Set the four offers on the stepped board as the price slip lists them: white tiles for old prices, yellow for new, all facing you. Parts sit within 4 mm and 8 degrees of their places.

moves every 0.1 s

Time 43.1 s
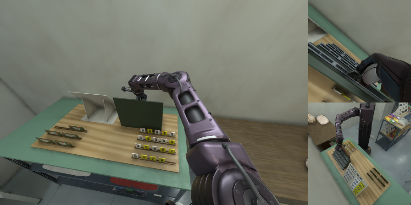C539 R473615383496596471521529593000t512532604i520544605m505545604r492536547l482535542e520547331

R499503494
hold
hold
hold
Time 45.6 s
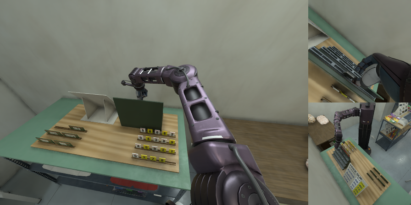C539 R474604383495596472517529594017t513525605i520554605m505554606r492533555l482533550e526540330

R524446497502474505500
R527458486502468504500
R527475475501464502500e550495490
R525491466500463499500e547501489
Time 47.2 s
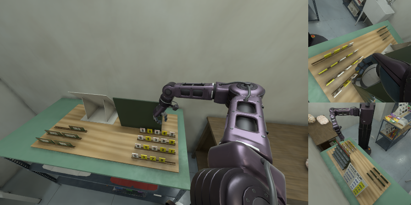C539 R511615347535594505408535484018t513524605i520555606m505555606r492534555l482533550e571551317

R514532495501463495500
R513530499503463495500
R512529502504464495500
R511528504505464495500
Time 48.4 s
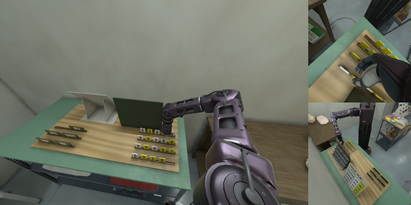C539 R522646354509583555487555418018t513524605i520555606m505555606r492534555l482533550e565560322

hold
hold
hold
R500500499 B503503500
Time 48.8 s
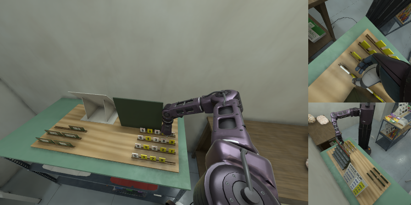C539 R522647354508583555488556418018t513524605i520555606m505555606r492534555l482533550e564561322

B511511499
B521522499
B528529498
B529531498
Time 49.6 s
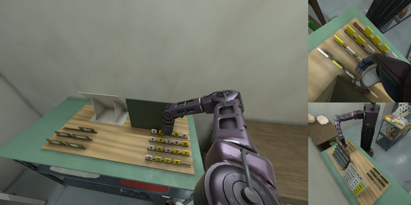C539 R523647354509583555488556418018t513524605i520555606m505555606r492534555l482533550e566561321

hold
hold
hold
hold
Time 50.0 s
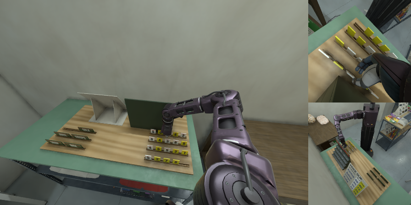C539 R522647354509583555488556418018t513524605i520555606m505555606r492534555l482533550e565561322

hold
hold
hold
R499499499
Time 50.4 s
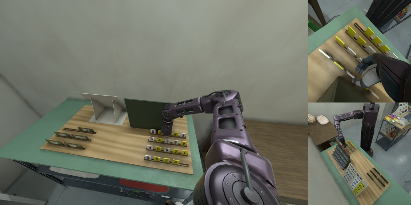C539 R522647354509583555488556418018t513524605i520555606m505555606r492534555l482533550e564561322

hold
R500502503
R501507507
R500515508
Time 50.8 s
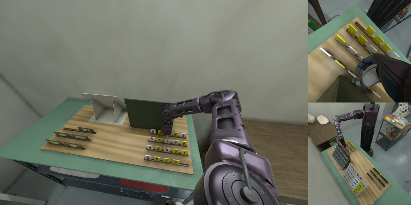C539 R522649356509583555488556418018t513524605i520555606m505555606r492534555l482533550e563561322

R499522505
R499524501
R500519498
R500511497
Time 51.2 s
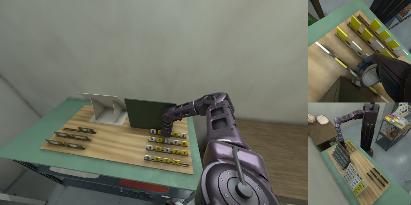C539 R522657357509583555488556418018t513524605i520555606m505555606r492534555l482533550e560565324

hold
hold
Rt500504500i500496500m500497500
Rt500507500i500493500m500494500
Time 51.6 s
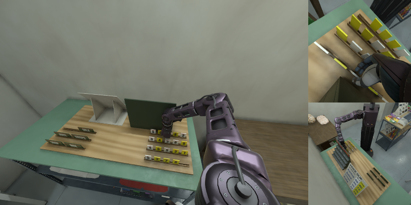C539 R522658357509583555488556418017t513524605i520554606m505554606r492534555l482533550e559566324

Ri500493500
Rt500506499i500493499m500494499
Rt500506499i500493499m500494499
Rt500501500i500498500m500495500
Rt500504499i499497499m500499499
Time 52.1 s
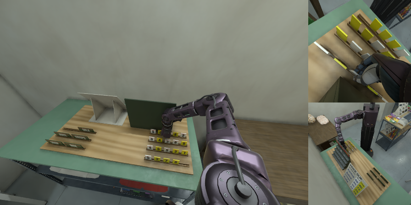C539 R522658357509583555488556418005t513529605i521547606m506547606r492534555l482533550e559566324

R500500500t501509497i498495498m499498498r500500498l500500499
Rt501512495i498494497m499497497l500500498
R499495498m500496498r500500497l501500498
R499487497t501509497l501500498
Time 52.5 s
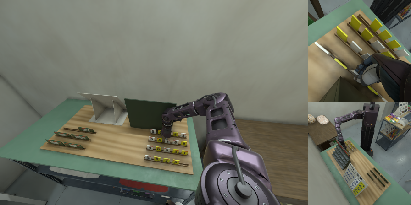C539 R522657356509583555488555418002t513532604i520547605m505547605r492534553l483533548e559565323

R498476494r500500498l501500498
R498468493r500500498l500500498
R498469492
R499475494m499496498r499500498l500500498
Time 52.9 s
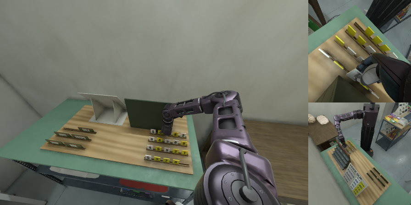C539 R522646354508583555488556418000t513533604i519546605m506547605r492534551l482533546e564561322

R499485497
R499493499r500500498l500501498
hold
hold
Rt500507498r500501499l500501499
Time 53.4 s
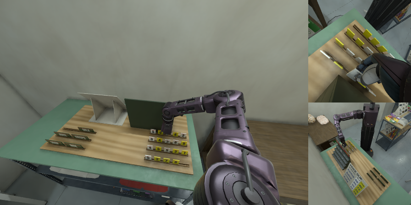C539 R521643354509583555488556418000t513533604i519546605m505546605r492534548l482534544e566560321

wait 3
Rr499501499
hold
hold
R497492499499504500500
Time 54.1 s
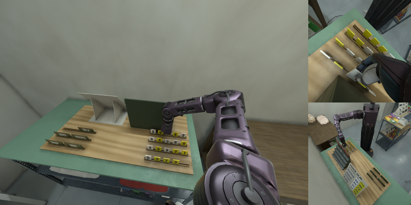C539 R521643354509583555487556418000t512533604i519546605m505546605r491535547l482535543e566560321

R494484498498509500500
R488477497495518501500e496491503
R484475496493525501500e492491505
R481473496491531502500e491491506
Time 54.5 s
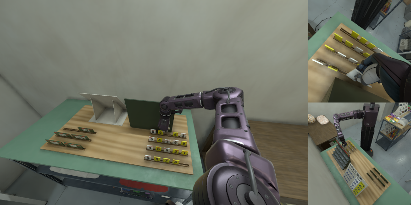C539 R517635353521587545465549420000t512533604i519546605m505546605r491535547l482535543e565558322

R479473496491535502500
R479472497491537503500
R479471497492537504500
R478469498493537505500
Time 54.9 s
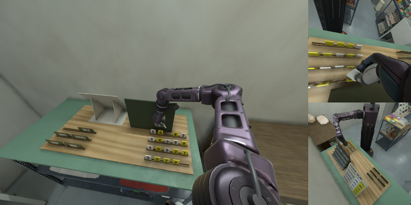C539 R511626351532592524432540438000t512533604i519546605m505546605r491535547l482535543e562555323

R478467499493537504500
R478465500493537504500e500487499
R478462503494537504500
R478461505495538503500
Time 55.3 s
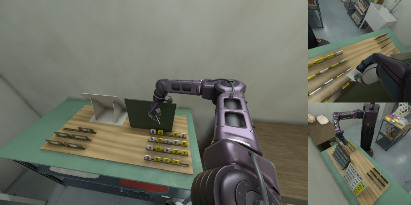C539 R502612351533595499408531476000t512533604i519546605m505546605r491535547l482535543e562551323

R478460508495538503500
R478459512495538503500
R478460515496538502500
R477462520497539501500
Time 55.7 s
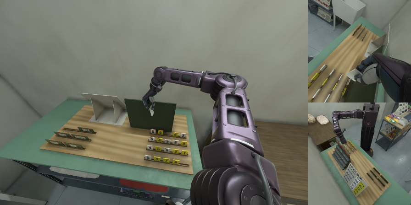C539 R492595356521595475408528528000t512533604i519546605m505546605r491535547l482535543e560546324

R477465525497539501500e483482504
R478471530498538501500e478481505
R479476534499538500500
R481483536499538498500
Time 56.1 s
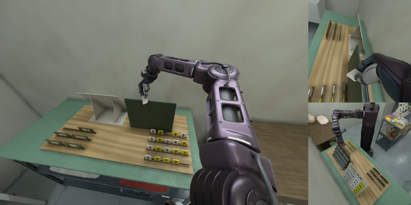C539 R485584366507594466430529565000t512533604i519546605m505546605r491535547l482535543e551539326

R482490537500538497500
R486502535501538496500
R490514532501538495500e467496505
R498531523502537492500
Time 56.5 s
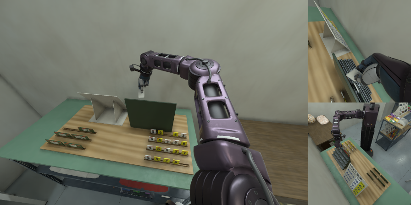C539 R479584380493593465472532591000t512533604i519545605m505546605r491535547l482535543e538536328

R505545513503535490500
R510554502503528490500
R510552496502520492500
R507541494501511495500
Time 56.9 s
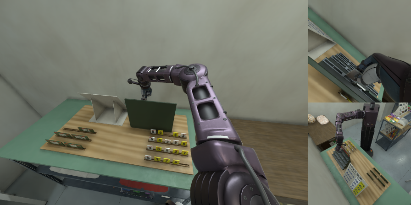C539 R482605384493595471515530594000t512533604i519545605m505546605r491535547l482535543e532540330

R504529495501506497500
R502516497
hold
hold
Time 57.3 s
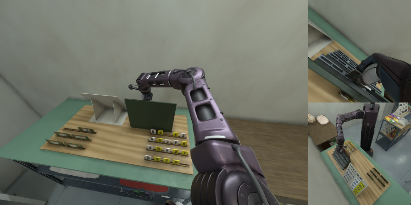C539 R482611383493596471519529594000t512533604i519545605m505546605r491535547l482535543e531544330

hold
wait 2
R500498498t500506498i500496499m500495498r500501500
hold
hold
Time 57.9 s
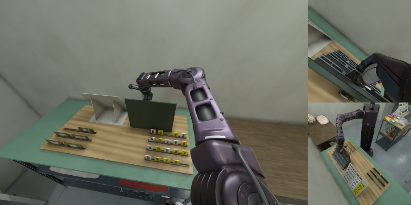C539 R482611383493596472518529594000t512533604i520545605m505546605r491536547l482535543e532543330

hold
R500500499
R500501501
R500501501
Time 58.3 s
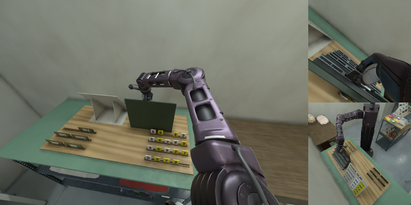C539 R483611384493596471519529594000t512533604i520545605m505546605r491536547l482535543e531544330

R500502500
R500502499
R500503499
R500504499
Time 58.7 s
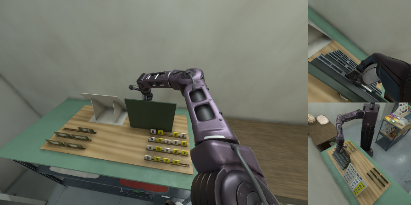C539 R483612384493596471518529594000t512533604i520545605m505546605r491536547l482535543e531545330

R500504499
R499503497
R499503494
R499504493t501508498
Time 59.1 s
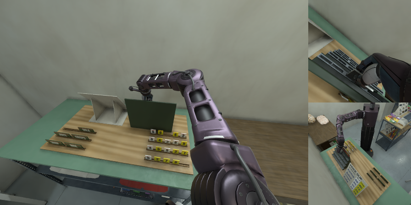C539 R482614383493596472518529594000t512532604i520545605m505545605r491536547l482535543e531545331

R499502493
R499502494
R499502494
R500502495
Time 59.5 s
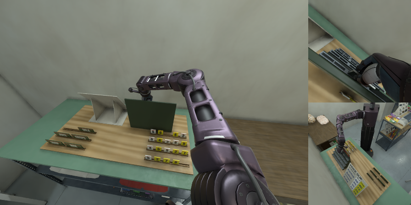C539 R482615381493596472518529594001t512532605i520545605m505545604r491536547l482535543e532545330

hold
hold
hold
Rt501505498i499498499m500498499
Rt500501500i500499500m500499500
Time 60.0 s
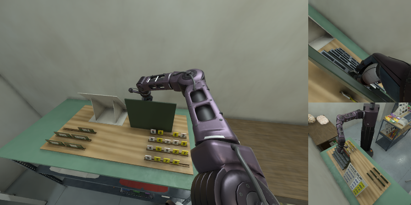C539 R482616381493596472518529594001t512532605i520545605m505545604r491536547l482535543e532545330

Rt500498500i500502500m500502500
Rt500496500i500504500m500504500
Rt500494499i501509500m500508500r500500501l500500501
Ri500507500m500506500r500498503l500499503
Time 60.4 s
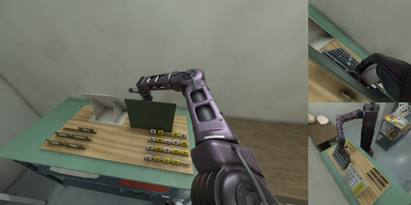C539 R482616381493596471518529594009t512528605i520549605m505550605r491536547l482535543e532545331

Rt500497500r500497504
Rr500500504l501499504
R499495498r500500503l500500503
R499487498m500500501
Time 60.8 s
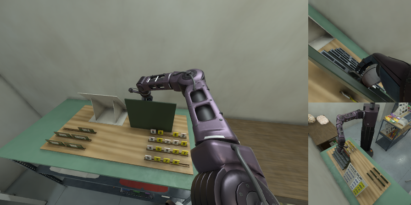C539 R482615381493596471518529594016t512524605i520554605m505553605r491535552l482534547e532545330

R501475500500499500500r500500502l500500501
R504462502500496499500l500500501
R508452502501490499500r500500502
R513446500502480498500
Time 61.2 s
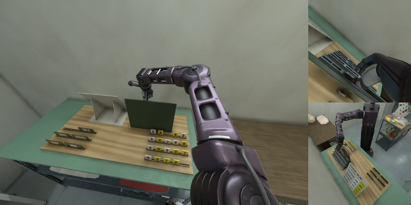C539 R484602382496596472513529595016t512525605i520554605m505553606r491534554l481534549e535540329

R517451493503472498500l501500501
R517464482503467498500
R515480472503465498500
R513494464503464498500l500499501e540502488
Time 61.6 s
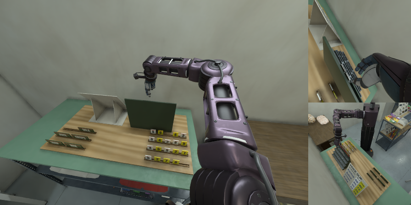C539 R491588377509597477474525593016t512525605i520554605m505553606r491534555l482534550e548536326

R511504461502464499500e539507487
R510511458501464499500e537512487
R510517459501464500500e533517488
R509521461500464500500
